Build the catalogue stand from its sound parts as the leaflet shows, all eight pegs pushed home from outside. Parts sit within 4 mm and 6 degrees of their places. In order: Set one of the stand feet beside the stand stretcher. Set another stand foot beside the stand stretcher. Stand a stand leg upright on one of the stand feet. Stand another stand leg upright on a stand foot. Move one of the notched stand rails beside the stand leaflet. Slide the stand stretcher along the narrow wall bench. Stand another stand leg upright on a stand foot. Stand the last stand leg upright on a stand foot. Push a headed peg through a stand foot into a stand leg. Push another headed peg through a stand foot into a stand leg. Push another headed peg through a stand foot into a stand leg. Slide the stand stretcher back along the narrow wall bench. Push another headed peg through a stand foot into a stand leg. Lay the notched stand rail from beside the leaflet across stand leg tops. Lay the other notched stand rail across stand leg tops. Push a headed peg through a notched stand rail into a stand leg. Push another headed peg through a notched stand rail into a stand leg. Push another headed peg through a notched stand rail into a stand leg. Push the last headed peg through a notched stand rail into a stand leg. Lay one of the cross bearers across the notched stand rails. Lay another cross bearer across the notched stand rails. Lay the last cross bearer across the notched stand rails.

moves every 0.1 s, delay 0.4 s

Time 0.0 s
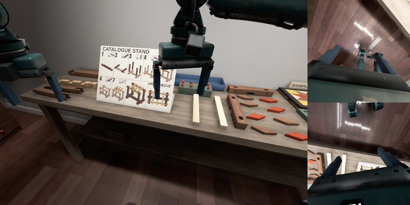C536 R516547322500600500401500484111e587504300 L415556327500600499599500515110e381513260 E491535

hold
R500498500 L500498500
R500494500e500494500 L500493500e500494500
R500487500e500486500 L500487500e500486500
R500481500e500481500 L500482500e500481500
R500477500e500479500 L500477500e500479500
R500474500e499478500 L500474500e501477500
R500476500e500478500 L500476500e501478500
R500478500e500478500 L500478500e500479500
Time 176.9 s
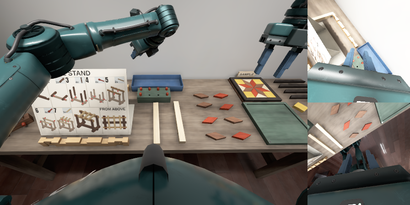C549 R585559330491597476594500467043e618515274 L480570377450572549571500571027e443533312 E500548

L510532502
L509540502499500501500
L507544502500499502500
L503546501e511522498
L499547501501500501500e505522497
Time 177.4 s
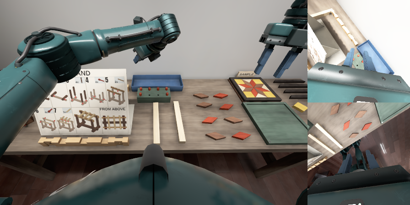C549 R585559330491597476594500467043e619515274 L483577378450572548571502571027e445536312 E500548

L493547500502500500500e497523497
L490544498502501499500
L489538497501501498500
L491529497
L495519498
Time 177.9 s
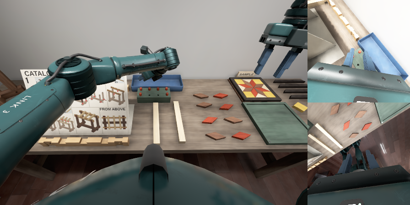C549 R585559330491597476594500467043e619515274 L484602378448571548570503572027e451548311 E500548

L498510499
L500504500
hold
hold
hold
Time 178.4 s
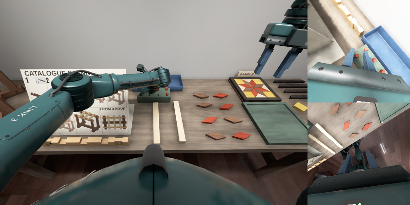C549 R585559330491597476594500467043e619515274 L480618377450571549570501571027e448558310 E500548

L500504500
L500508500
L500513500
L500516500
L500513500
L500508500
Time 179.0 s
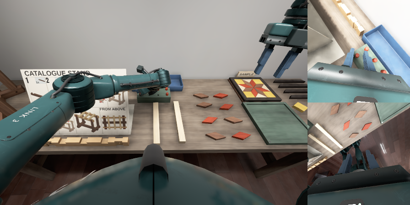C549 R585559330491597476594500467043e619515274 L480620377450571549570501571027e448559309 E500548

L500504500500500499500
L500503500
hold
hold
hold
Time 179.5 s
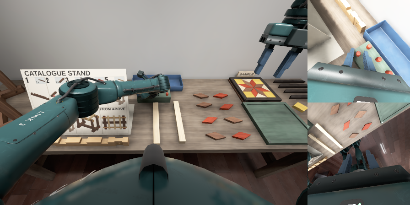C549 R585559330491597476594500467043e619515274 L480626377450571549570501571027e450562308 E500548

L500500500500500500473
hold
hold
hold
hold
hold
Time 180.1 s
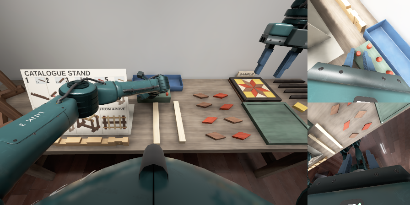C549 R585559330491597476594500467043e619515274 L480626377450572549570500571021e450563308 E500548

L500498500
L500495500
L500490500
L500484499e495488504
L500478499
L501474500
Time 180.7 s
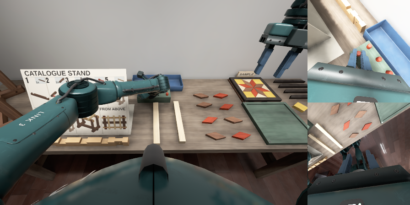C549 R585559330491597476594500467043e619515274 L480626377450572549570500571013e450563308 E500548

L505471497500500498500
L512469492500502495500
L518469484500503491500
L522471476500504486500e478488502
L521476467500505483500e470491500
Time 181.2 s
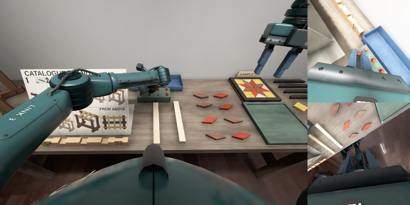C549 R585559330491597476594500467043e619515274 L481615377451572549570500571013e447557310 E500548

L514480458499505481500e462498497
L504489453497504480500e457505493
L495499452496502480500e453512488
L487507453494501480500e452516483
L479512455491499481500
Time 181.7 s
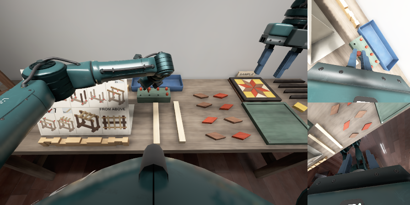C549 R585559330491597476594500467043e618515274 L490599364473581552574482565013e436550311 E500548

L470510460489498484500
L462503467489497488500
L456493472490498493500
L452483477491499498500e457483469
L450475480492500502500
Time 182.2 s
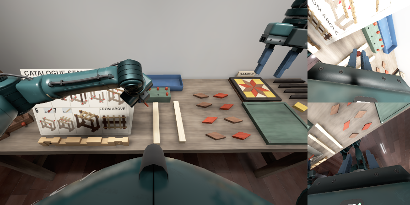C549 R585558330491597476594500467043e619515274 L484600339505590544565464567013e410556303 E500548

L451470483494501504500
L451468484495501506500
L452466486495501507500
L452465487495502507500
L453465488495502508500
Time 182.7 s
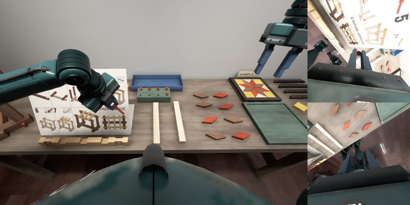C549 R585559330491597476594500467043e619515274 L459591326511595530561470574013e385552286 E500548

L452464488496502509500
L452464489496502510500
L454465490496501510500
L459468492497501510500
L467475494498502508500e496487487
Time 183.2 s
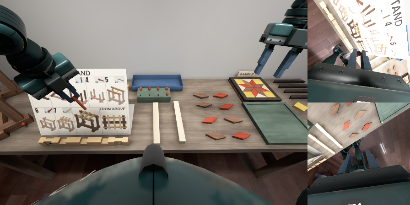C549 R585559330491597476594500467043e619515274 L436574319501597523566482573013e373542271 E500548

L476483496498501505500e496484486
L487490498499500503500e498489492
L495496499
hold
hold
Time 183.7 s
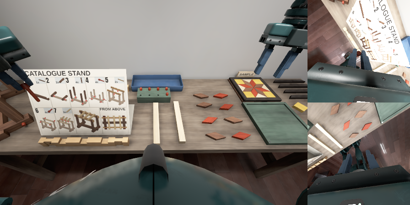C549 R585559330491597476594500467043e619515274 L412556314484597518570498571013e369536261 E500548

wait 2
B500502501
B501503502
B501505502
B501507502
B502509503
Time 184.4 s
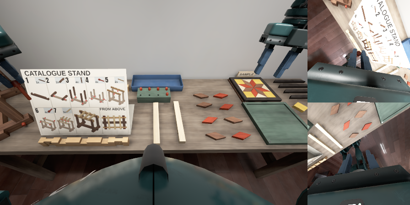C549 R585559330491597476594500467043e619515274 L410554313482597518570500571013e368533259 E500548

B502511504
B502512505
B503514505
L500500500 B503515506
B503517506
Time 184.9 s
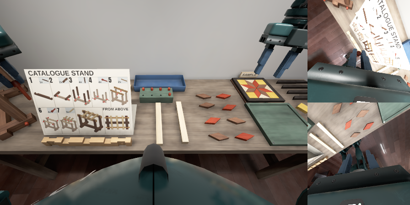C549 R585559330491597476594500467043e618515275 L410554313482597518570500571013e367533259 E500548

B503519507
B504521507
B504522508
B505523509
B505524510
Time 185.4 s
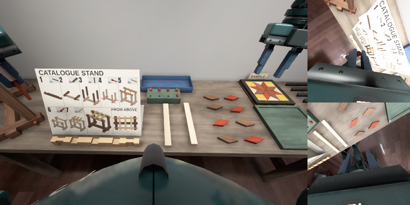C549 R585559330491597476594500467043e618515274 L410554313482597518570500571013e368533259 E500548

B505526510
B505528510
B505529510
B505529511
B505531512
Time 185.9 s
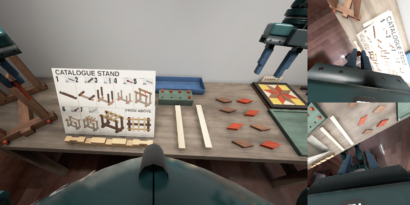C549 R585559330491597476594500467043e617515275 L410554313482597518570500571013e367533259 E500548

B506533512
B506534512
B506534513
B506535513
B507536513
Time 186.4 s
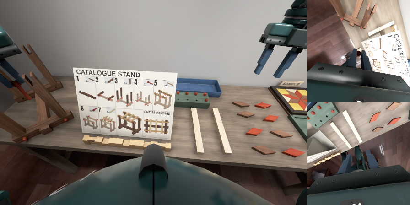C549 R585559330491597476594500467043e618515274 L410554313482597518570500571013e368533259 E500548

B507537514
B507537514
B507538514
B507539515
B507540515
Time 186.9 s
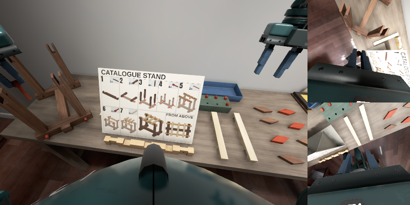C549 R585559330491597476594500467043e618515274 L410554313482597518570500571013e368533259 E500548

B507540515
B507540515
B507540515
B507541515
B507541515
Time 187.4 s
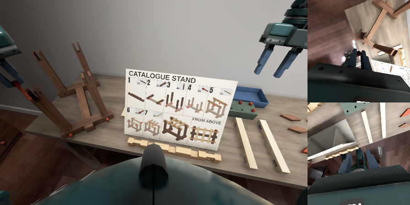C549 R585559330491597476594500467043e618515274 L410554313482597518570500571013e368533259 E500548

B508541515
B508540515
B507540515
B507541515
B507540515
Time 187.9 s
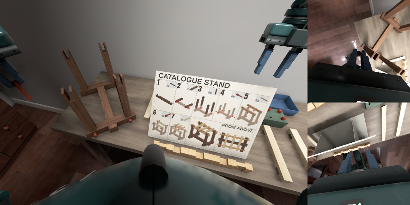C549 R585559330491597476594500467043e616515275 L410554313482597518570500571013e366533259 E500548

B507539515
B507539515
B507539514
B507538514
B507537514
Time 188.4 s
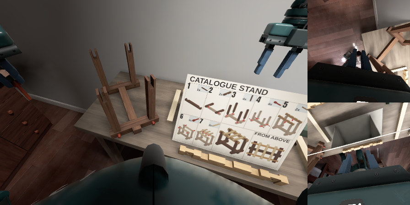C549 R585559330491597476594500467043e616515275 L410554313482597518570500571013e366533259 E500548

B507537514
B506537514
B506535513
B506534513
B506534512
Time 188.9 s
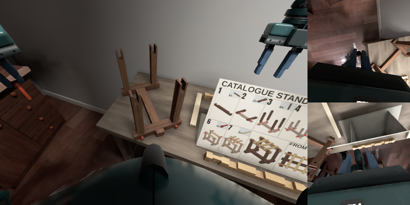C549 R585559330491597476594500467043e616515275 L410554313482597518570500571013e366533259 E500548

B506533512
B506531512
B506530511
B505529511
B505528510
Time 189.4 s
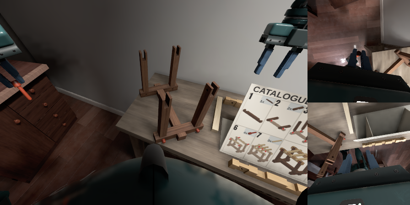C549 R585559330491597476594500467043e616515275 L410554313482597518570500571013e366533259 E500548

B505526510
B505525509
B504523509
B504522508
B504520507
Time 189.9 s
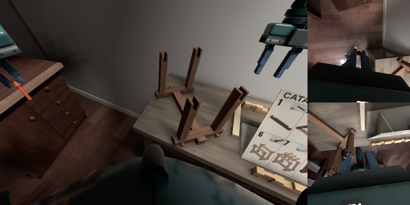C549 R585559330491597476594500467043e619515274 L410554313482597518570500571013e368533259 E500548

B504519507
B503517507
B503515506
B502514505
B502513504
